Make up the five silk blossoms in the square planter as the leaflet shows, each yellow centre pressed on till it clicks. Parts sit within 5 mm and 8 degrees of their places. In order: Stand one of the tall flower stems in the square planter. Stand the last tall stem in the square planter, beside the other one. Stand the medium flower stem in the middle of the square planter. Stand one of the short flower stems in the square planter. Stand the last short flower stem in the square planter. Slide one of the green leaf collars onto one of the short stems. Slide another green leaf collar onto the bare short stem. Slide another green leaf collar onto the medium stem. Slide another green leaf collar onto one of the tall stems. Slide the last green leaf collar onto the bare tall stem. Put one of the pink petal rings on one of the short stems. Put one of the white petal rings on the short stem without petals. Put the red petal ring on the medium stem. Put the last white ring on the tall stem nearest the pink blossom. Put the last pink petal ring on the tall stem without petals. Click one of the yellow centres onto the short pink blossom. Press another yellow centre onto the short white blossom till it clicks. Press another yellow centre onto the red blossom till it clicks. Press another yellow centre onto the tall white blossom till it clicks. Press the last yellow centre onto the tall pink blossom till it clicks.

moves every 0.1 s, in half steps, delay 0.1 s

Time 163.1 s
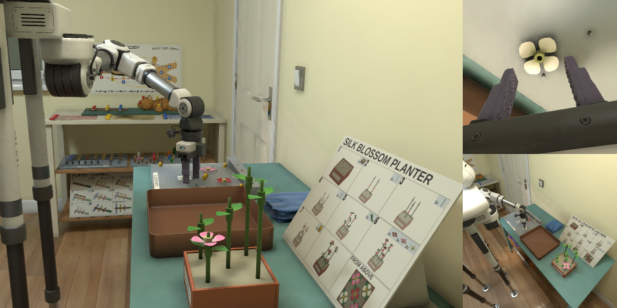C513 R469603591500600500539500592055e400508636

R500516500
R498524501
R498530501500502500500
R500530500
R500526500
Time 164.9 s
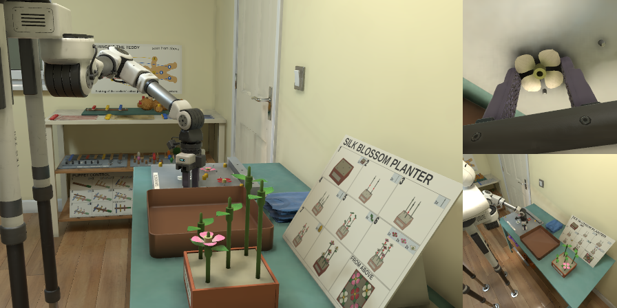C513 R469612591500600500540500592047e402513636

R503450489
R502454487
R502466487
R503482492
hold
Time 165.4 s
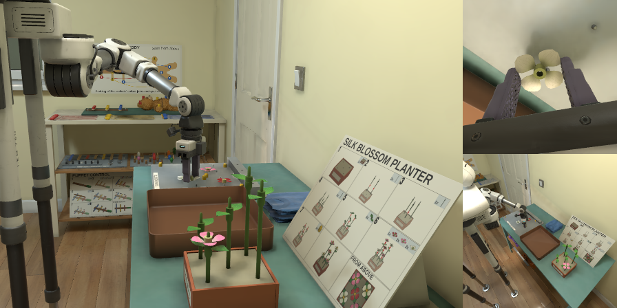C513 R470601589500600500540500592047e401506636

hold
hold
R501492484500506500500
R503484462500516500500
R506474438500526500500e538496496
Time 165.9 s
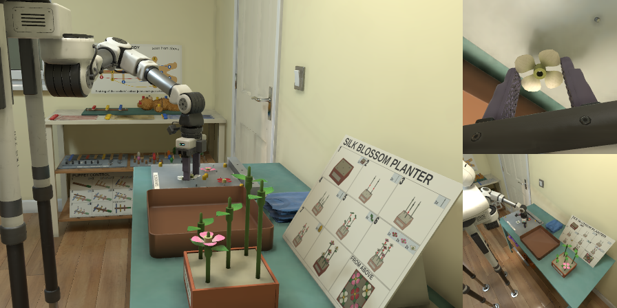C513 R470599586500600500543500590047e402506636

R509468421500532500500
R509468409500536500500
R507468406500536500500
R506470404498536501500
R506472404498538501500
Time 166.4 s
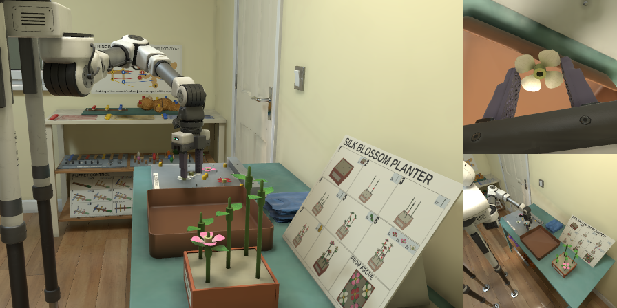C513 R472590563500600500569500572047e418503632

R508474403500538500500
R508476403500538500500
R506476402498538501500
R506476402498538501500
R507478401500538500500
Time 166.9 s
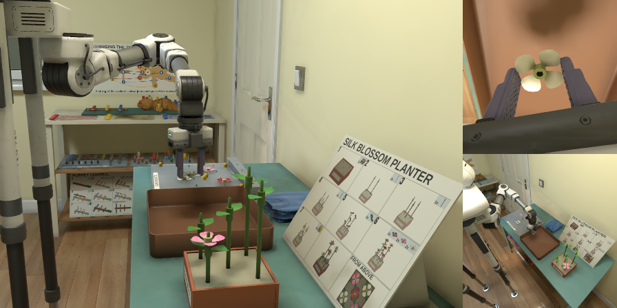C513 R473583537500600500590500543047e442501621

R510480402500536500500
R510480402498536501500
R510480402498538501500
R510482402499538498500
R510484402499538498500
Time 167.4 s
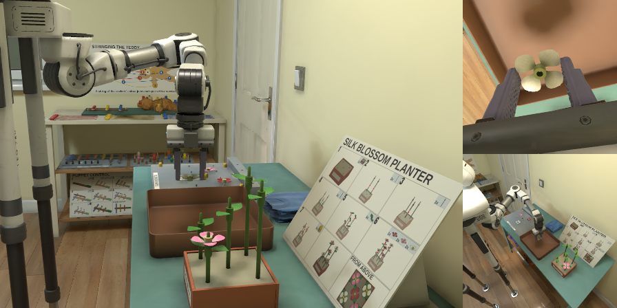C513 R476578511499600500600501509047e463501601

R512484401500538500500
R514484400500538500500
R516486401497536499500
R517486403497536499500
R520488404500538500500
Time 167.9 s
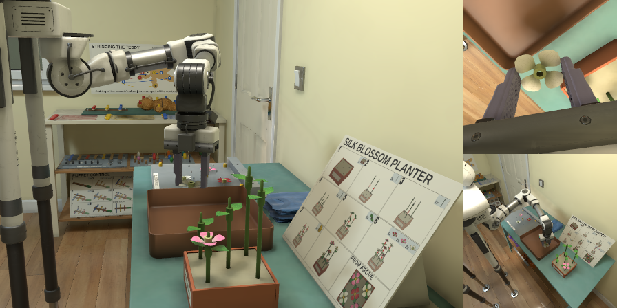C513 R479574484499600500597501474047e477501576

R523490405500538500500
R526494407499534498500
R529496417499530498500
R525498440499518498500
R520500460
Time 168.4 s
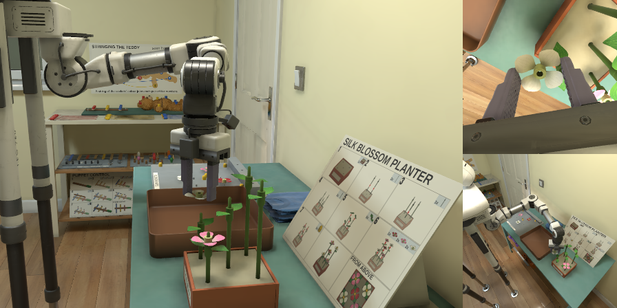C513 R486572460499600500584501445047e482504551

R512500480
R505500493
hold
hold
R497508490
R494516480
